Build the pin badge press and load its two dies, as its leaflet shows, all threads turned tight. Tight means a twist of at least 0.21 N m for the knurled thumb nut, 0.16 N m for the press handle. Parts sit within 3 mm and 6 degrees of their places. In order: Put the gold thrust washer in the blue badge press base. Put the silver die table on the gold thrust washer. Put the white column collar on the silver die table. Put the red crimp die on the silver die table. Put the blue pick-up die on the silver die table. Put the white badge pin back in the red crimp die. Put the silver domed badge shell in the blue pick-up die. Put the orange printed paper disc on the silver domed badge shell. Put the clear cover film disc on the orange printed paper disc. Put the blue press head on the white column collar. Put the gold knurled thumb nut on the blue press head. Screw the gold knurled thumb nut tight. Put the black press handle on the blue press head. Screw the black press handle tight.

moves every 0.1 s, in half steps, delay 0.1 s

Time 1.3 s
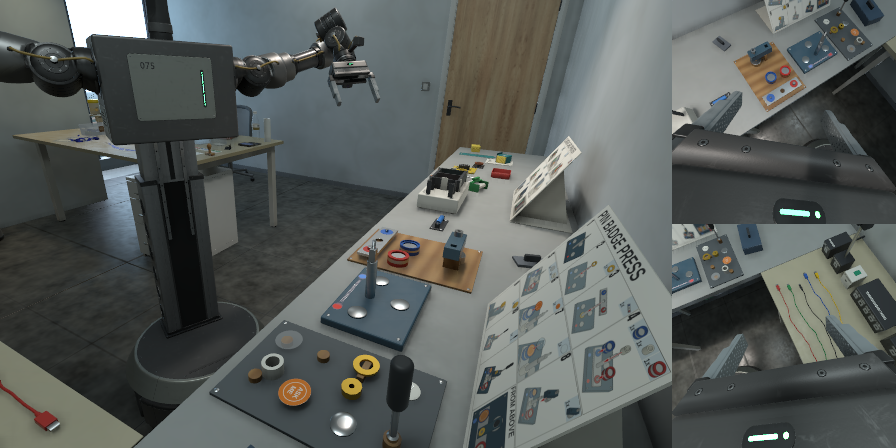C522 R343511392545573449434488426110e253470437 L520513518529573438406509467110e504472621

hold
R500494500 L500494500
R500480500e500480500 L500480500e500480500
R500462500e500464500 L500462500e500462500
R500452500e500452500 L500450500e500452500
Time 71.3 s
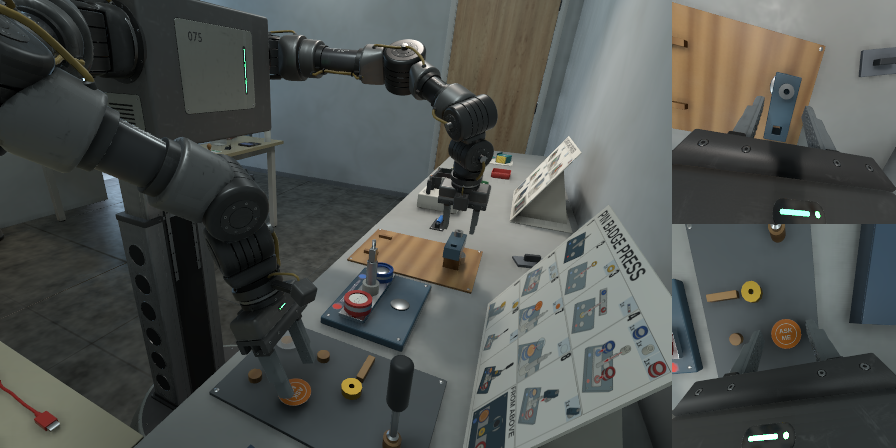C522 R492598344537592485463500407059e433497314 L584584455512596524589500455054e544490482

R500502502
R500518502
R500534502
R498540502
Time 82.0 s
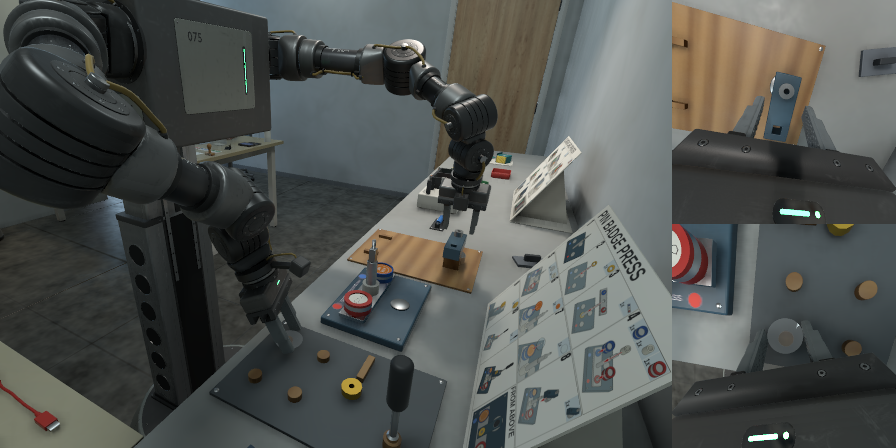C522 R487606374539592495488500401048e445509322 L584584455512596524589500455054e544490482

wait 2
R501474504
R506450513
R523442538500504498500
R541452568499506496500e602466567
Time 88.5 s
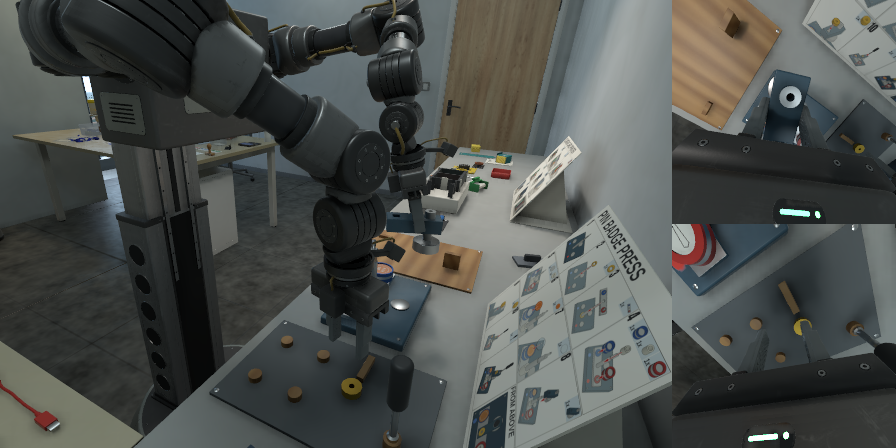C522 R511593353503600503575500434045e463486333 L547567415526597497489500401040e536469470

R504538469494488503500e510534510 L456484457500538500500
R502530487e505524507 L454488458498538500500
L457498463498534500500
L471512473500524500500
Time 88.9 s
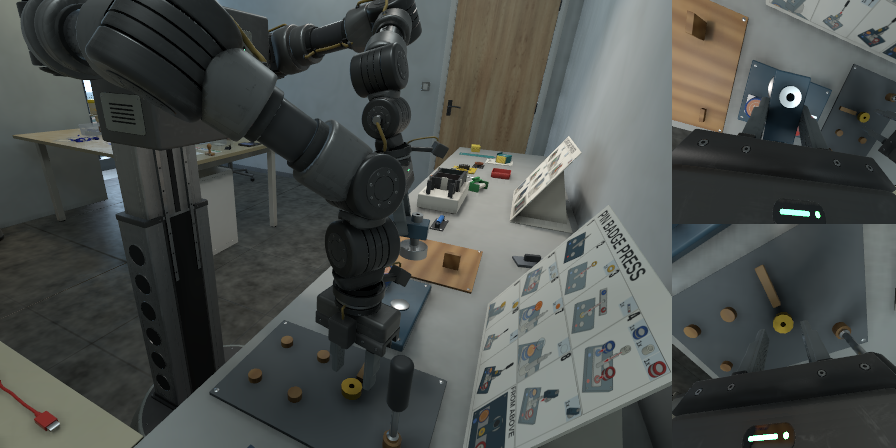C522 R512599347500600500580500440045e465491335 L538565406524597490463500407040e533467465

L485528486500512500500
L495536497
L498536500500502498500
L500520502
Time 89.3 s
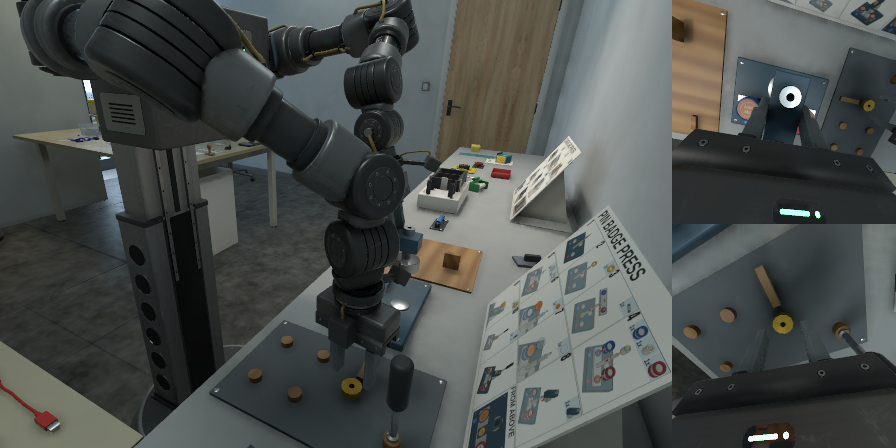C522 R512599347500600500580500440045e465491335 L535571404523597488455500411040e532471462

hold
L498494500
hold
hold
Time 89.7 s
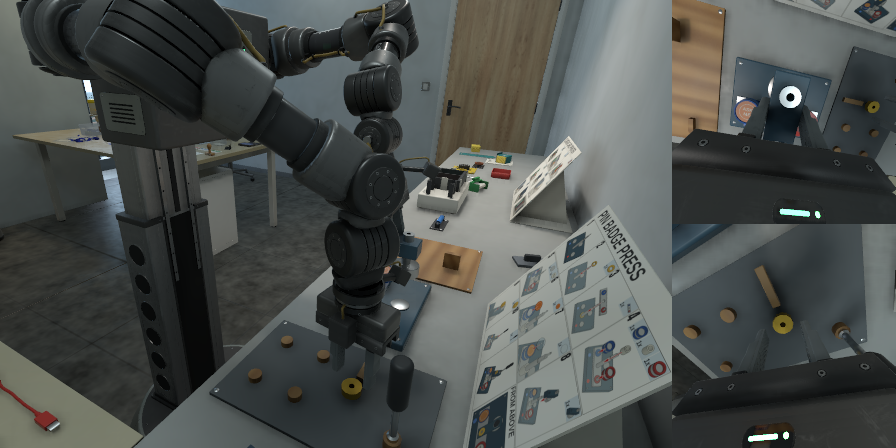C522 R512599347501600500580500440045e465491335 L535574404523597489455500411040e531473461

hold
L498498500
L496500501
L496502501
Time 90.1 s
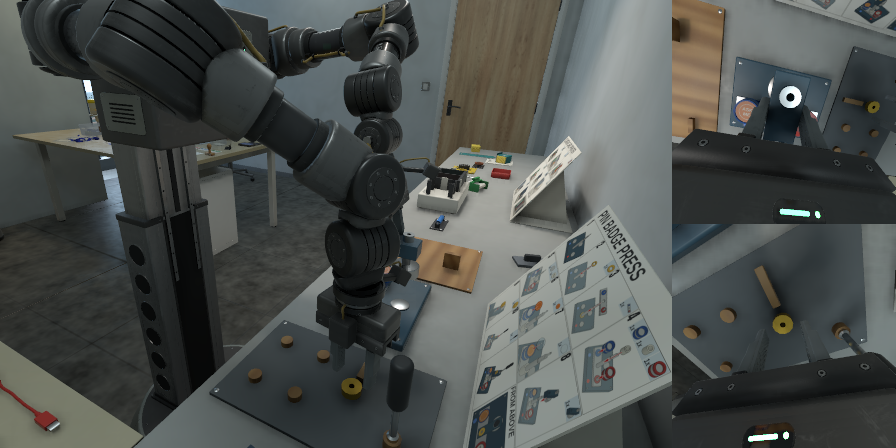C522 R512599347501600500580500440045e465491335 L535574404523597489455500411040e531473461

L498502502
L500504502
hold
hold
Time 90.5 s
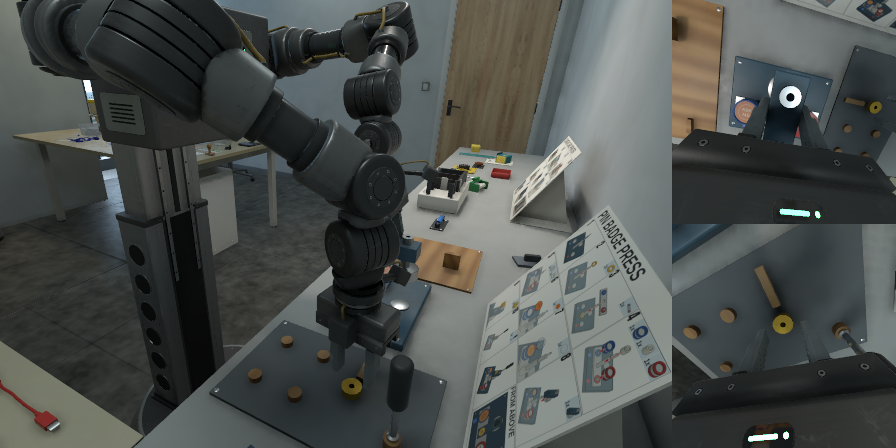C522 R512599347501600500580500440045e465491335 L535575404523597489455500411040e531474461

L498496500
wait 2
R498512502 L498508500
R496526503 L498522500
R496532503 L498530500
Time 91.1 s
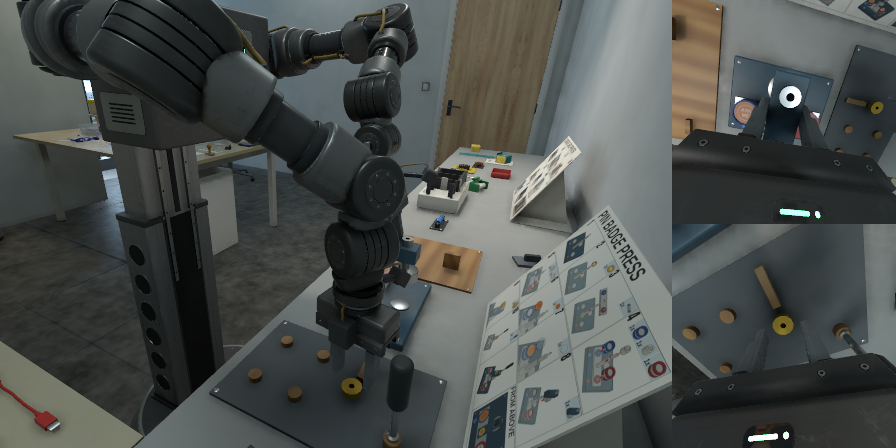C522 R512601347500600500580500440045e465492335 L535577404523597489455500411040e531475461

R498526500 L500530500498500500513
R500522500500500500500 L498518500
R498520500 L498506502500500500500
R498512500
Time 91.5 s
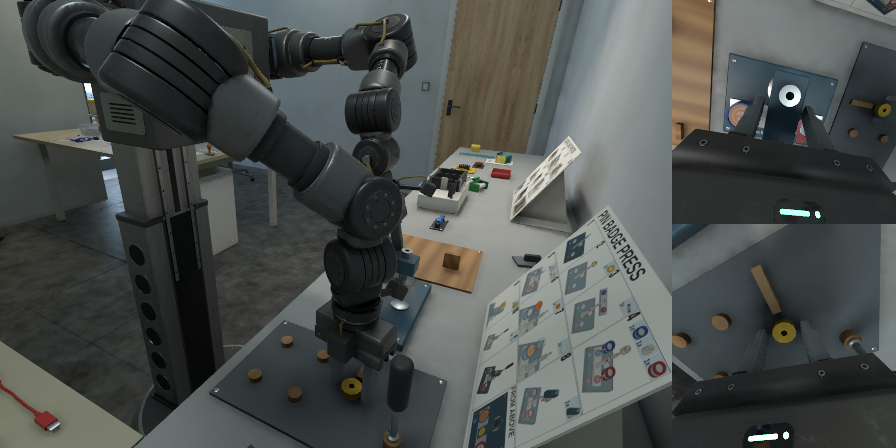C522 R512606347500600500580500440045e465496336 L535582404523597488455500411053e532480460

R500504500
hold
R500500500500500500475
hold
hold
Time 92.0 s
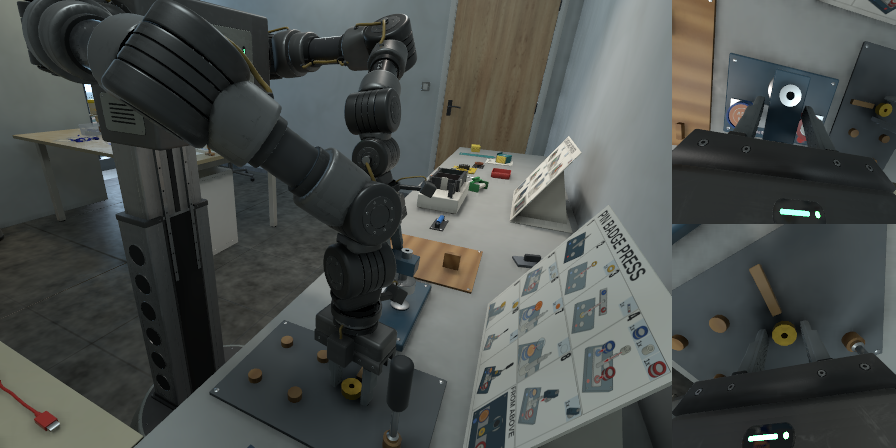C522 R512607347500600500580500440045e466498337 L535582404523597488455500411053e532480460

hold
hold
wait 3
R501476504500498500500 L500470500
R502452510500494500500 L501442506500502500540e502450510
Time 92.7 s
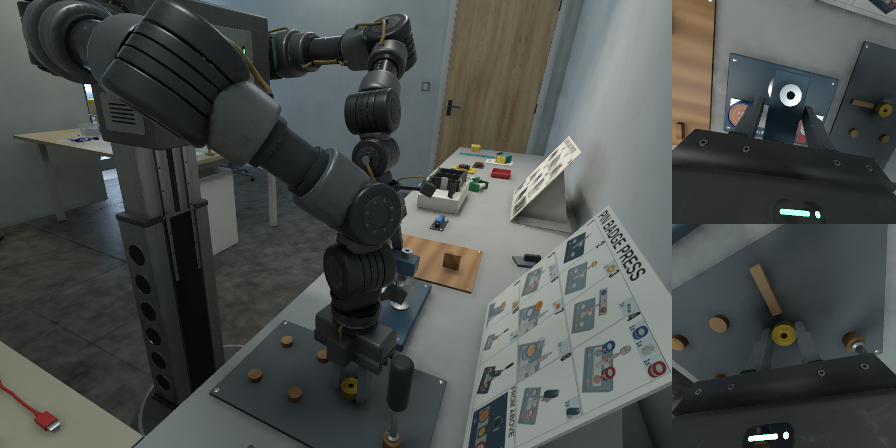C522 R512607347500600500580500440031e466498337 L535582404523597488455500411053e532480460

R507438529500482500500 L510428533498508498540
R509444551500472500500 L518438566497516494540
R514450565500464500500 L529458590495520493540
R515456568500462502500 L533478600495524493532
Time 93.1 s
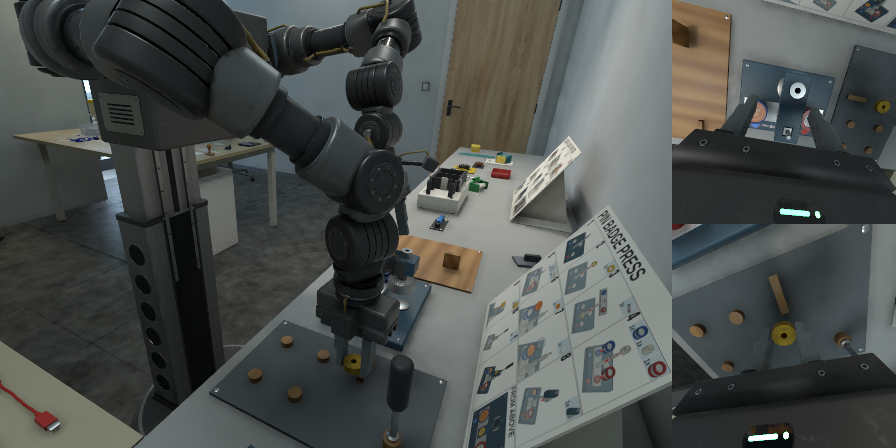C522 R513597352501600500586500449031e467490337 L536570410524596486450500414078e535469468

R515460568500462502500 L533488604495526493500
R514462567500462500500 L531488602495526493500e541480621
R514462565500462500500 L529486602495526493500
R512462567500462500500 L529486602493526493500e534512652
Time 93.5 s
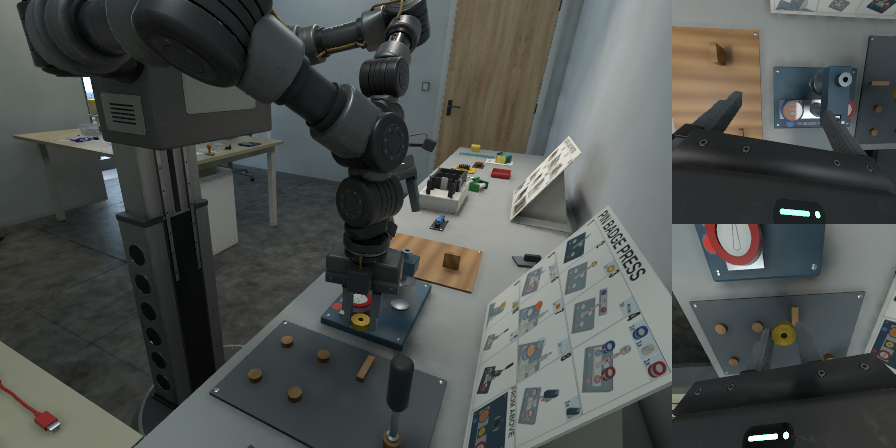C522 R516589366500600500597500474031e472483343 L543566430526594477435500424110e544464491

R513460569500462500500 L531488604493526493500e525522666
R515460568500460500500 L532488606493526493500
R515460568500460502500 L528488598493524493500e494528668
R514460565500462500500 L523488583493522495500e485540651
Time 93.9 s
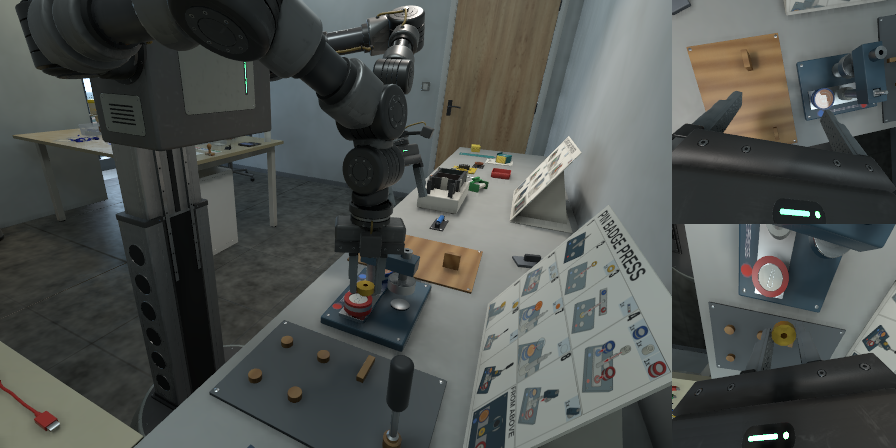C522 R518581380500600500600500502031e477476350 L549564452526591468422500437110e549466523

R512462565500462500500 L513494550495514497500
R512462565500462500500 L506498519
R514462565500462500500
R516462562500462500500
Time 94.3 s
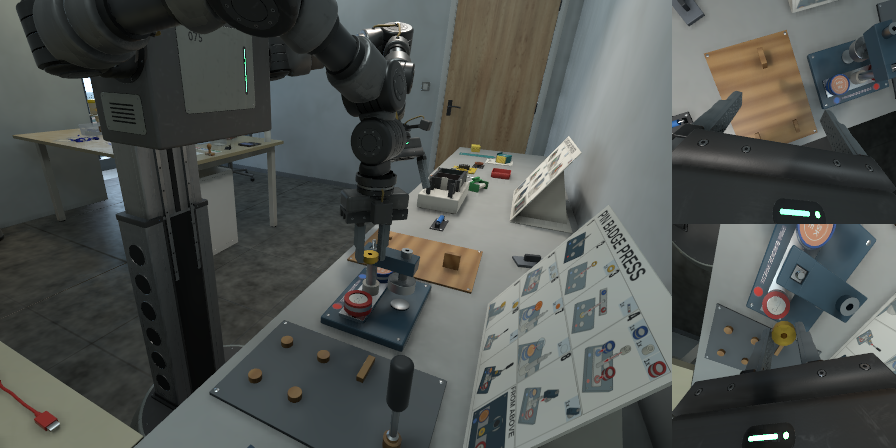C522 R521573394500600500596500529031e481470360 L552562464525589461416500446110e546471544

R514466565502462502500
R512474563500464500500
R508498543500476500500
R504520520500488500500
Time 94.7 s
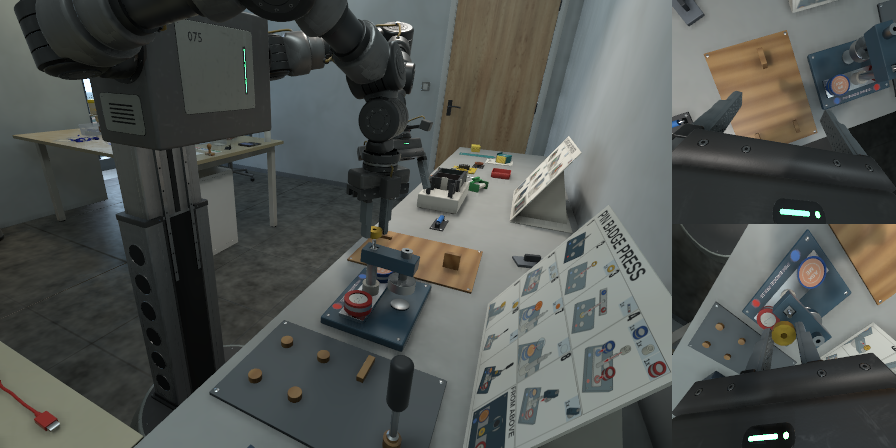C522 R524567407500600500585500553031e485464371 L552562463525589462416500446110e546471544

R500522502
R500510498
hold
hold
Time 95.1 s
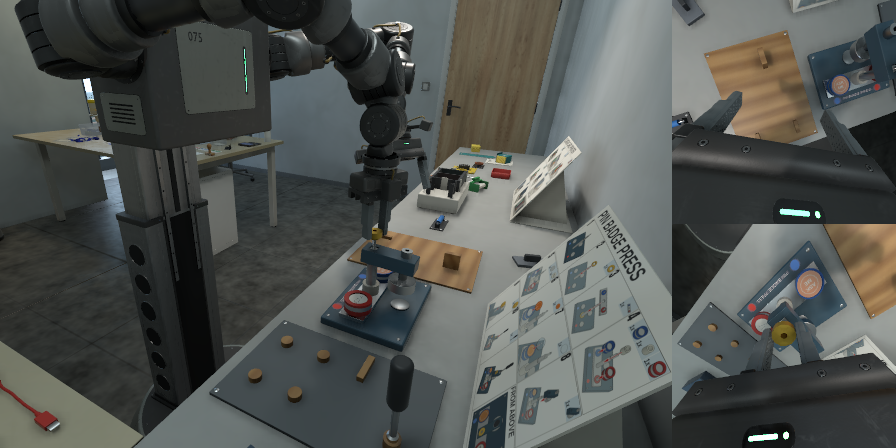C522 R524570409500600500582500557031e486466373 L552562463525589462416500446110e546471544

hold
hold
R502500498
R502502498
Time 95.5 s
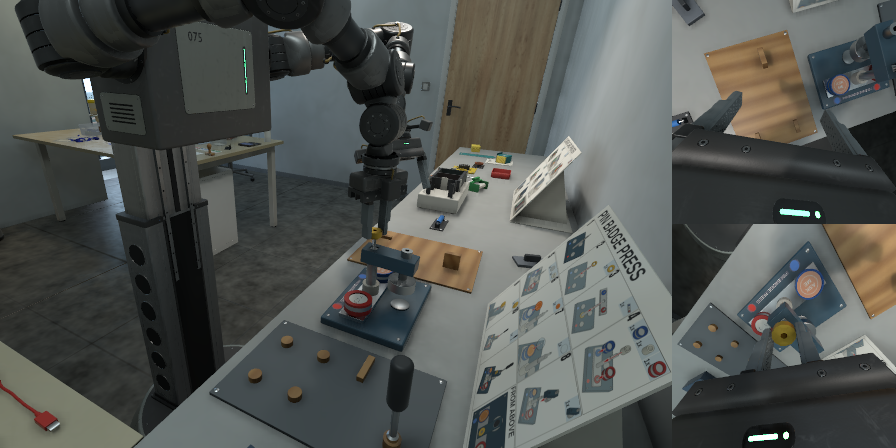C522 R524570410500600500582500557031e486466373 L552562463525589462416500446110e546471544

R500504500
R498506500
R500506500
R500506500
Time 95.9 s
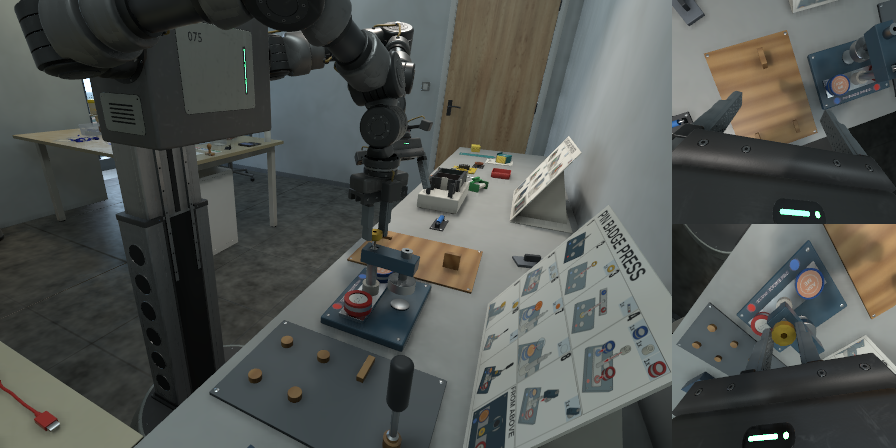C522 R524570409500600500582500557031e486467373 L552562463525589462416500446110e546471544

R500504500
hold
hold
hold
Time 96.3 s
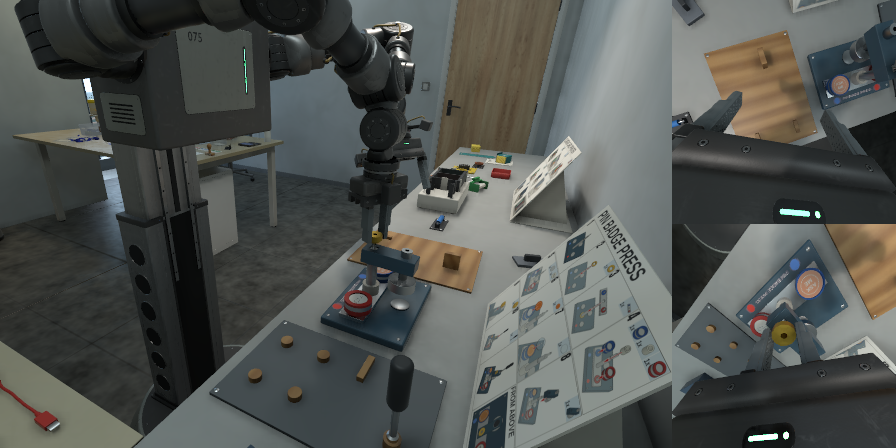C522 R524571409500600500582500557031e486468374 L552562463525589462416500446110e546471544

R500506500
R500512500
R500514500
R500512500500508500500
R498506500500546500500
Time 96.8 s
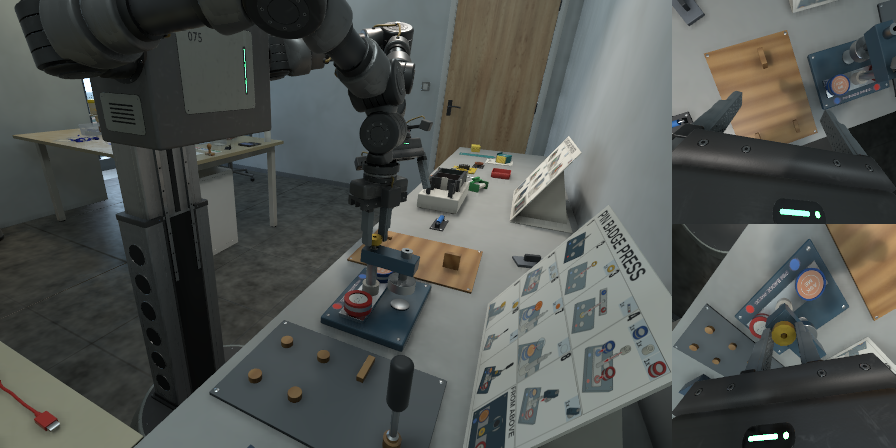C522 R525573409500600500582500557031e487469374 L552562463525589462416500446110e546471544

R500502500500588498500
R500502500500612498500
R500502500500620498500
R500502500500620498500
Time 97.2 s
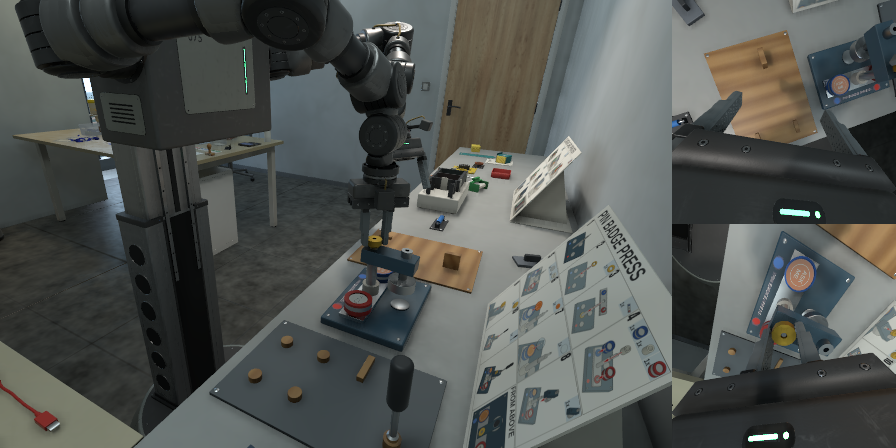C522 R524574409500600500599500510031e487474372 L552562463525589462416500446110e546471544

R500502500500618498500
R500502500500618498500
R498502500500618498500e498518490
R498502500500620498500e499504494
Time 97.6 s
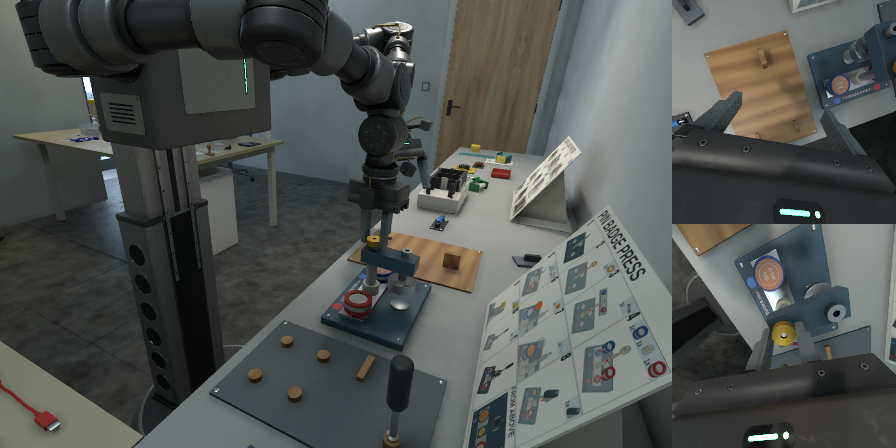C522 R524574409500600500575500433031e486480369 L552562463525589462416500446110e546471544

R498502500500618500500e500498498
R498502500500618500500e500500500
R498502500500620500500e500502500
R498502500500618500500e500504500
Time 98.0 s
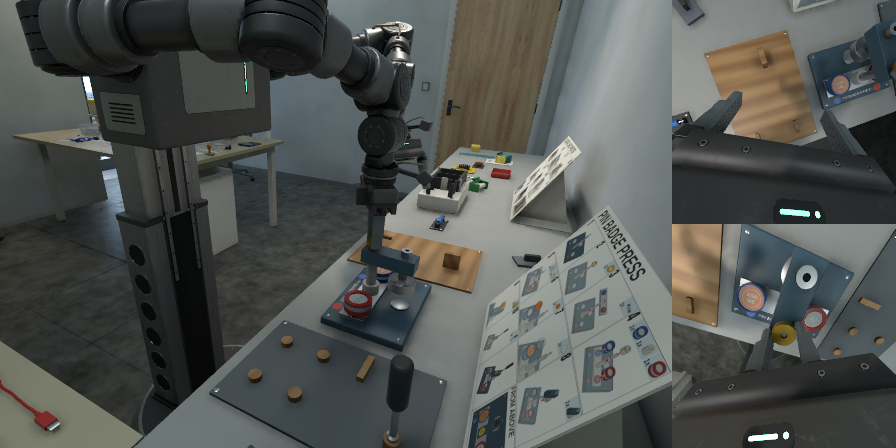C522 R524574409500600500500500400031e486480368 L552562463525589462416500446110e546471544

R498502500500618500500e500496502
R498502500500618500500
R500502500500618500500e500502502
R500502500500618500500e501504504 L500498498
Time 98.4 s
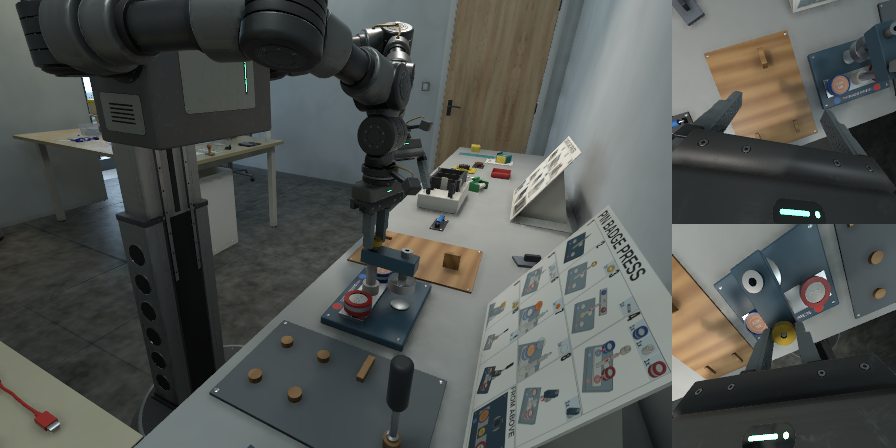C522 R524574409500600500426500433031e486481368 L552562463525589462416500446110e546471544

R500502500500620500500e501498506
R500502500500620500500e500504502
R500502500500618500500e500500502
R500502500500618500500e500504500
